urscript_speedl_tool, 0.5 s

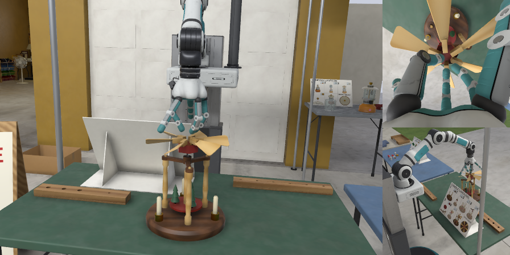R -1 229 1008, 0 100 0, 93 0 -36, 24, tips 0 -20 146, 112 -36 130, 11 16 147, -11 16 146, -113 -37 129. Base. Camera 529, 1 22 98, 100 -3 0

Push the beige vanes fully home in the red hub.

speedl(in_tool([-0.002, 0.004, 0.018, -0.01, 0.02, 0.00]), a=5)
rq_move(217)
set_thumb([0.000, 0.000, 0.000])
set_index([0.000, 0.000, 0.000])
set_middle([0.000, 0.000, 0.000])
set_ring([0.000, 0.000, 0.000])
set_little([0.000, 0.000, 0.000])
set_base([0.000, 0.000, 0.000])
